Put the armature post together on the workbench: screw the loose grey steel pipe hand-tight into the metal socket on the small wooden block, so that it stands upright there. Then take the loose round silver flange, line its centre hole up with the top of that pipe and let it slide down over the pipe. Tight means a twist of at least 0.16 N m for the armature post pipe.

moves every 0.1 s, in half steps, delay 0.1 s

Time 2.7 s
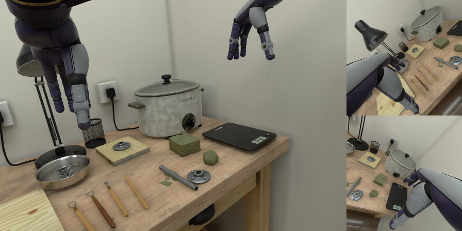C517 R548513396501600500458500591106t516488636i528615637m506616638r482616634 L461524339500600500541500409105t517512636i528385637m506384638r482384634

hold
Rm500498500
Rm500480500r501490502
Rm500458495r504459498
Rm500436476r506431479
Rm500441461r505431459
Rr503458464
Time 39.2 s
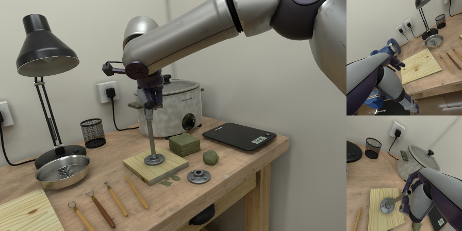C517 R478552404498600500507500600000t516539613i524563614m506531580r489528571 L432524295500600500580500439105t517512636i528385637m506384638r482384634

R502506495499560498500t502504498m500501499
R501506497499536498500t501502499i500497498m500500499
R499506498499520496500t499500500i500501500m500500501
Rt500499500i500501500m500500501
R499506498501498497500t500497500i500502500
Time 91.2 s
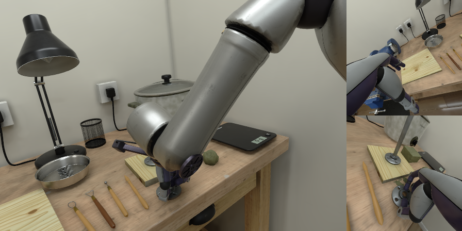C517 R490590370490599502538502592004t517531613i525570614m505532587r489528577 L432524295500600500580500439105t517512636i528385637m506384638r482384634

Rm500499495r500500495
hold
R500498500m500500496
R500496500
R500488500
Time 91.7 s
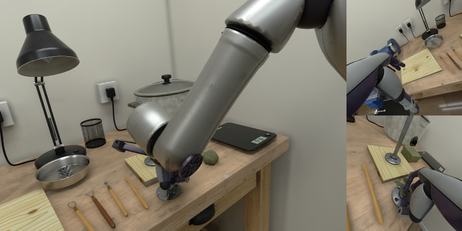C517 R490590370490599502538502592003t517531613i525570614m506531581r489528571 L432524295500600500580500439105t517512636i528385637m506384638r482384634

R500478500
R500472500
R500470500
R500472500
R500480500
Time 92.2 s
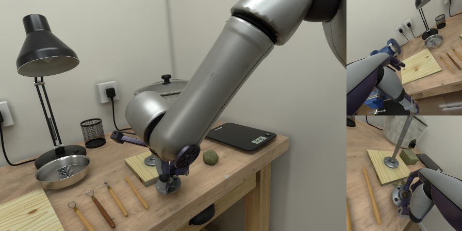C517 R490584370490599502538502592003t517531614i525569614m505531579r489528571 L432524295500600500580500439105t517512636i528385637m505384638r482384634

R498490501
hold
hold
R501488502
R499474504
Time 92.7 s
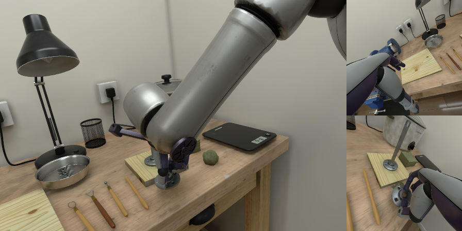C517 R490581370490599502538502592003t517531614i525569614m505531579r489528571 L432524295500600500580500439105t517512636i528385637m506384638r482384634

R497452510
R495432516
R494416519
R493410522
R493410522
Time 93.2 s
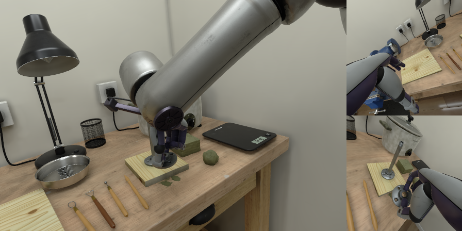C517 R489566373490599502538502592003t517531614i525569614m505531579r489528571 L432524295500600500580500439105t517512636i528385637m505384638r482384634

R491414524499500498500
R488420532498500494500
R485428541496500489500
R482446551493500486500
R478462560493500486500
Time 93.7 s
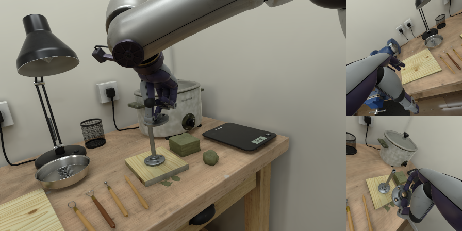C517 R486543381494600500538502592003t517531614i525569614m506531579r489528571 L432524295500600500580500439105t517512636i528385637m506384638r482384634

R474482566497500491500
R472496567
R474506560
R480508545
R487508530
